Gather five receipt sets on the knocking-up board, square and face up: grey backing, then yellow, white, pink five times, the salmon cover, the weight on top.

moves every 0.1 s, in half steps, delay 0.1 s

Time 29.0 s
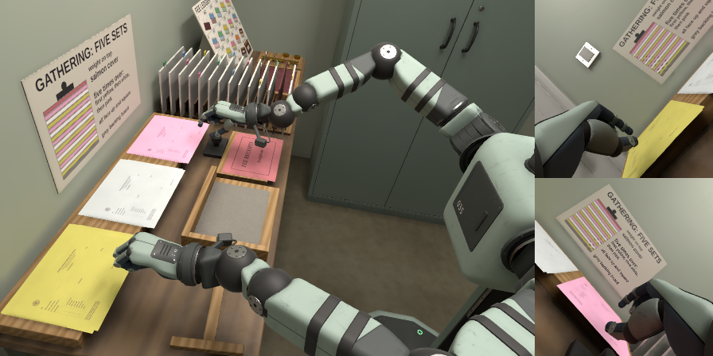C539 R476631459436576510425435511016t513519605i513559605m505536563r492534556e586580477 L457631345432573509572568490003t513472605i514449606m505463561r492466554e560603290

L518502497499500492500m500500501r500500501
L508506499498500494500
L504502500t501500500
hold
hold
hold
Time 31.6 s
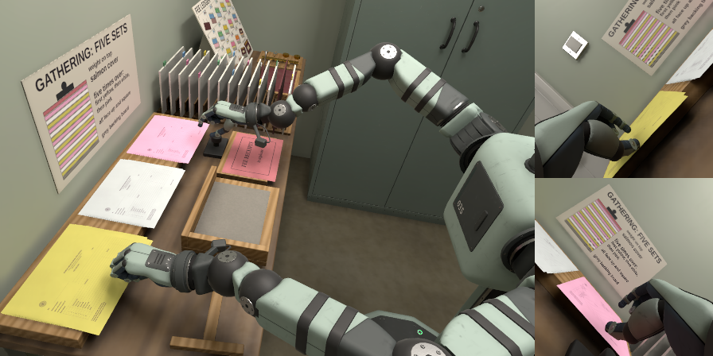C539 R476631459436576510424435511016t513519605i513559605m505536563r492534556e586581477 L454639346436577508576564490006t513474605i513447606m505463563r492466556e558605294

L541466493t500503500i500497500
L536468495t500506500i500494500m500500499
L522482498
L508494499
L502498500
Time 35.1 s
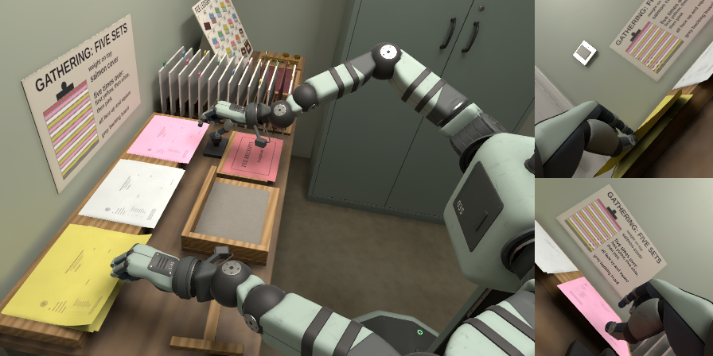C539 R476631459436576510424435511016t513519605i513559605m505536563r492534556e586581477 L454637345431571512570570488000t513468604i514456606m505464562r492466555e560607290

L498476502t500495500i501505498
Lt500494500i501506498
Lt500495498
Lt501490497i501507498m500500498r500500498
Lm500500497
Lr500500497
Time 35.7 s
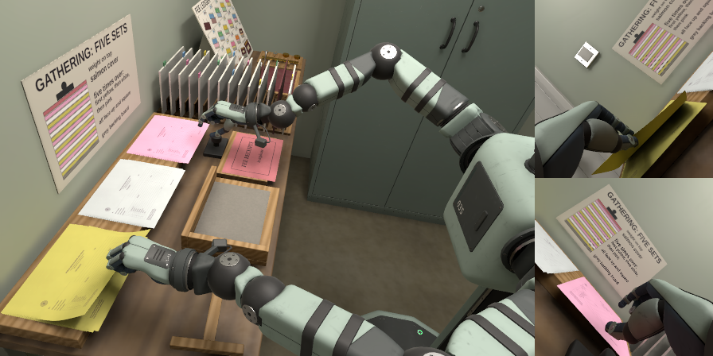C539 R476631459436576510424435511016t513519605i513559605m505536563r492534556e586581477 L453633345431571512570570488000t512469606i514458605m505463562r492466555e559605291

Lm500500497
L504494500502500502500r500499498
L510472499508496505500
L520448497514492507500m500500499e507496486
L532428500515490511500e511494481
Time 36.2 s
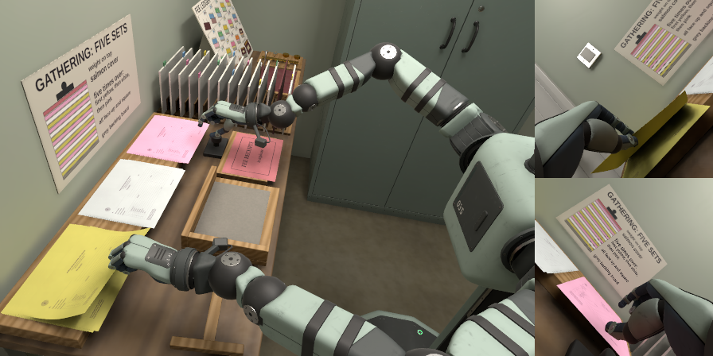C539 R476631459436576510424435511016t513519605i513559605m505536563r492534556e586581477 L454631345429570513569572490000t512469606i514458605m505463558r491465552e560604290

L540420503515490513500
L549416516515490513500
L558420532513490513500
L563434549509492513500
L566446563505494510500
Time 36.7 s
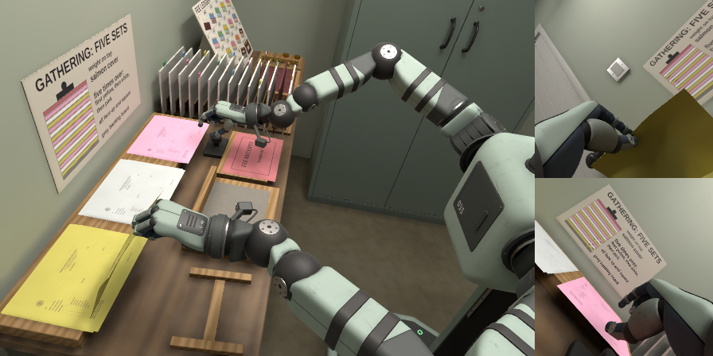C539 R476631459436576510424435511016t513519605i513559605m505536563r492534556e586580477 L465609348421559515560580507000t512469606i514458605m505463557r491465551e563600285

L565460575504496506500e482496531
L562472583502496506500e475500544
L562482587502496504500e472500554
L562486589
L559494591500498502500
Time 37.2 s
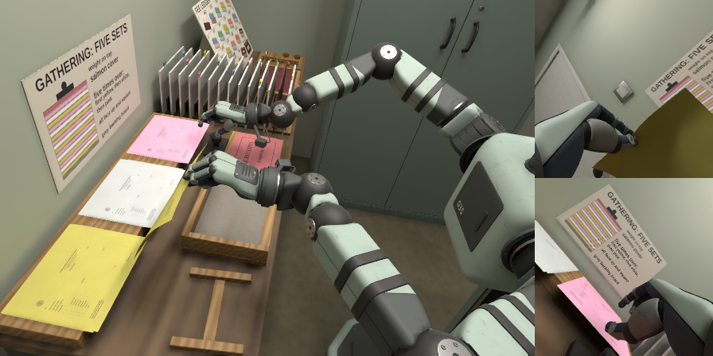C539 R476631459436576510424435511016t513519605i513559605m505536563r492534556e586581477 L481599369416553513554583512000t512469606i514458605m505463557r491465551e558598294

L557500590500496502500
L554504586
L548514580
L539532563500498498500
L531550544
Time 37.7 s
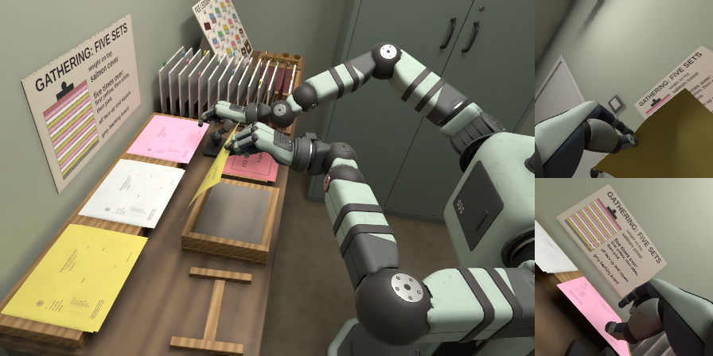C539 R476631459436576510424435511016t513519605i513559605m505536563r492534556e586580477 L496600393415552512553584513000t512469606i514458605m505463557r491465551e552598314

L521566514
L515574487
L532574476500500498500
L552570476500502494500
L555572482499502490500
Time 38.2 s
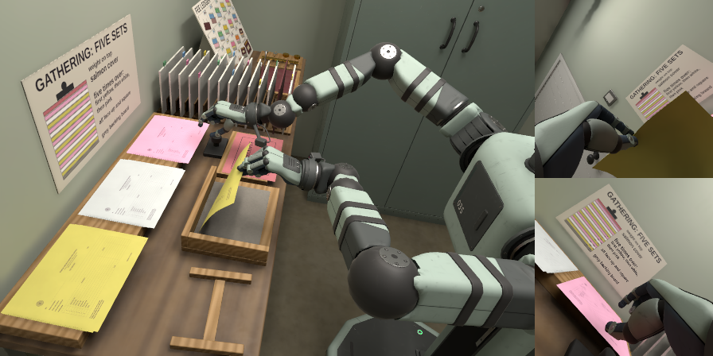C539 R476631459436576510424435511016t513519605i513559605m505536563r492534556e586580477 L503618396416553511554583514000t512469606i514458605m505463557r491465551e551597320

L547576487499502490500
L533576492495504490500
L523570494491506489500
L514552497491506491500
L508534499491508491500
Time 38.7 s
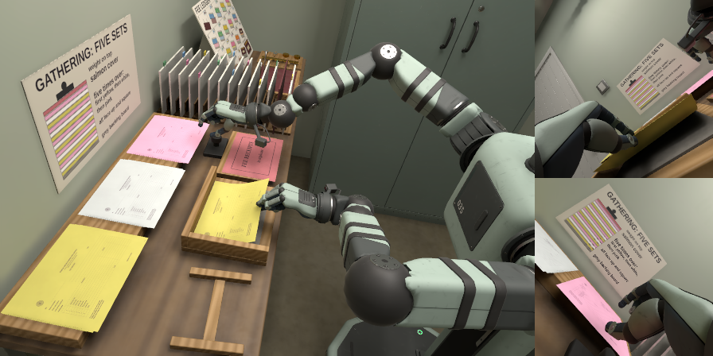C539 R476631459436576510424435511016t513519605i513559605m505536563r492534556e586580477 L513638393421561512562578509000t512469606i514458605m505463557r491465551e550601321

L500512500487510487500t501493498i501504499m500500501
L496496502483512481500t500494498i500501499m500500503r500501503
L494490502484510477500t501500499i500496500m500500505r500501504
L496492498488508477500t501504499i499491500
L506496494493504485500t501506498i499487499
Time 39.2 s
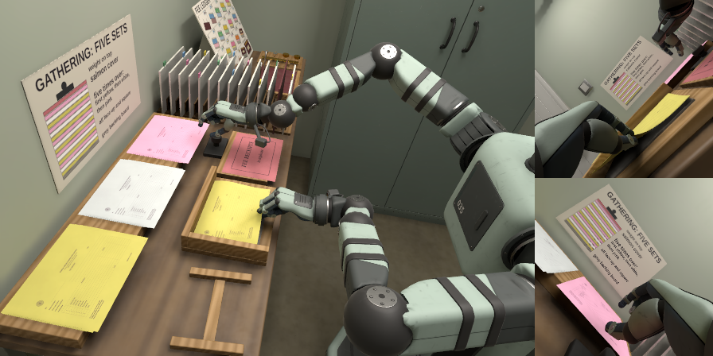C539 R476631459436576510424435511016t513519605i513559605m505536563r492534556e586580477 L514642394434575509575566492000t512469605i514457605m505464561r492466554e553618311

L516496495496502494500
L520492497498500498500t500503500i499495500
L518488495500500500500t500502501i499498501
L510470497503504510500t500505501i500496501
L496452500504506522500t500506500i500495500
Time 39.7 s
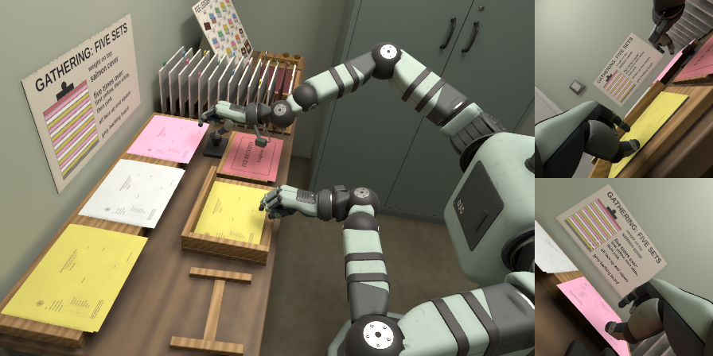C539 R476631459436576510425435511016t513519605i513559605m505536563r492534556e586580477 L517641393439579508578562489008t513475604i513446605m505463562r492466555e554623311

L474444504504508524500
L451446508502508522500
L429458511503506518500
L415470516503504514500
L409484515501504508500
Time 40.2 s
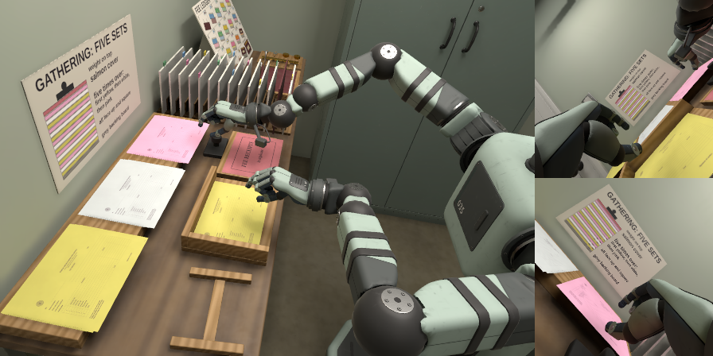C539 R476631459436576510425435511016t513519605i513559605m505536563r492534556e586580477 L506628395425565515563576487016t513480604i513441605m505463562r492466555e552601310

L407496515502502504500
L407506515500500498500
L409512515499498492500
L419518514497496486500
L433522513497494482500
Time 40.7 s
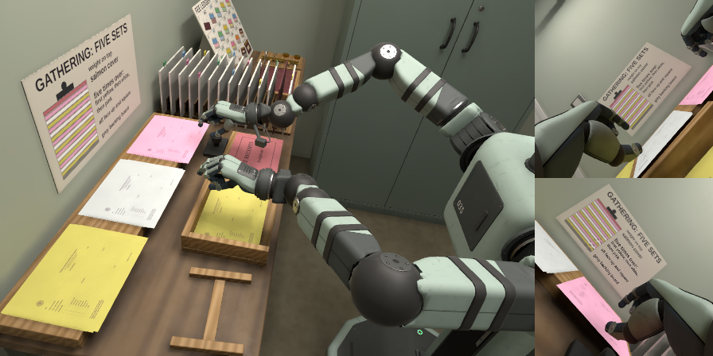C539 R476631459436576510424435511016t513519605i513559605m505536563r492534556e586580477 L480627399424564515562577487016t513481604i513441605m505463562r492466555e551597319

L449520508498492478500
L466514505496492478500
L484508501497496486500
L498502498
L502498496500500498500
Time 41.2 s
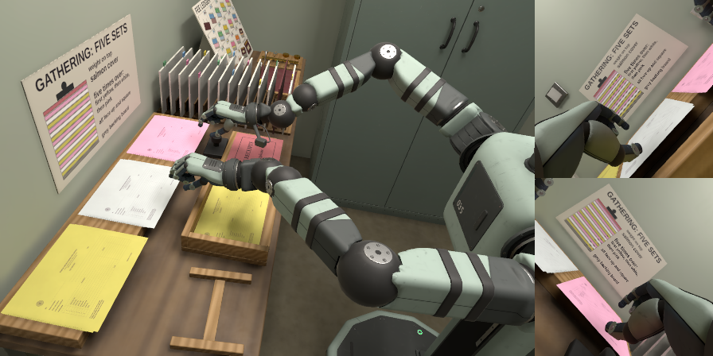C539 R476631459436576510424435511016t513519605i513559605m505536563r492534556e586580477 L468632402436576509575565489016t513481604i513441605m505463562r492466555e550604329

hold
hold
R479524509497502488500 L480524503499500490500e502520526
R459550515496502476500 L458548505498498478500
R465554511496500474500 L464556501498498476500
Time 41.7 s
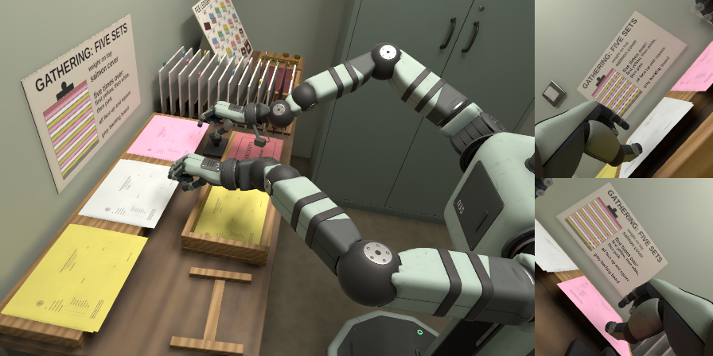C539 R474633460439578509422438512016t513519605i513559605m505536563r492534556e584582476 L466634402439578509578562489016t513481604i513441605m505463562r492466555e550605331

R484540503497500482500 L484542501497500482500
R492518499499500490500 L490518499499500490500
R490502501 L488500499
R492496499 L490494497
R496494500 L498494498
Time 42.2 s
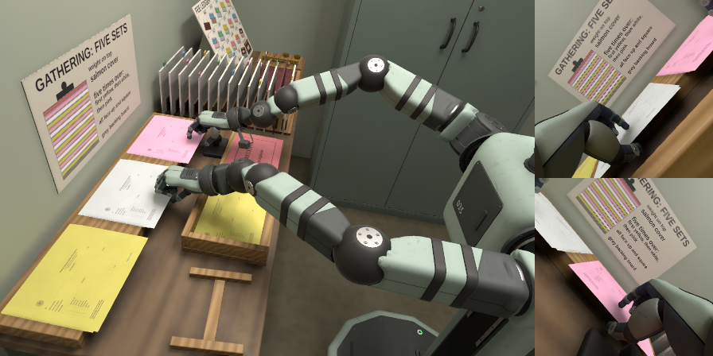C539 R468643462451587507414451513016t513519605i513559605m505536563r492534556e578587469 L459643402451587507586550488016t513481604i513441605m505463562r492466555e552608341

R502490498 L502490498
R504484498 L504486498
R504482498 L506482498
R504482498500500502500t500503500i500499500 L506482496500500502500t500498500i500501500
R506486496501500510500t500504499i500497499m500500499r500500499 L504486496501500510500t500497500i500502500
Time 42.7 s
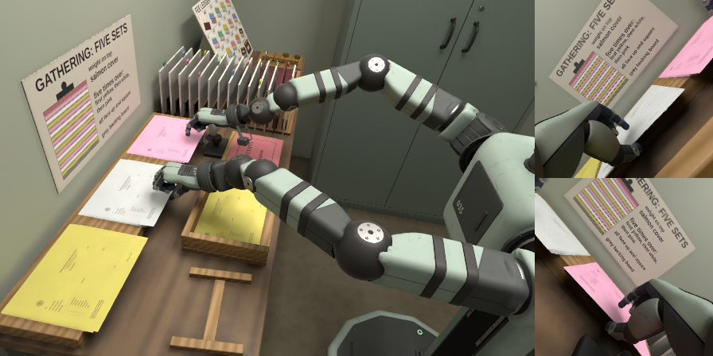C539 R467640462451587507414450513016t513519605i513559605m505536563r492534556e578586469 L459641403451587507586550488016t513481604i513441605m505463562r492466555e552606342

R508490497503502518500t500506499i500496499m500500498r500500498 L506492494503500518500t500495499i500504499m500500498r500500498
R508494499505502520500t500503500i500498500m500501500r500499500 L510496497502500522500t500498500i500502500m499500500r500500501
R508496497505500520500t500503501i500498501m500500501r500500501 L510496497503500520500t500496500i500504500m500500501r500500501
R508498497503498518500t500502501i500498501m500500501 L508498497503500518500m500500501r500500501
R506500498503500516500t500504500i500496500 L506500496503500516500t500497500i500504500
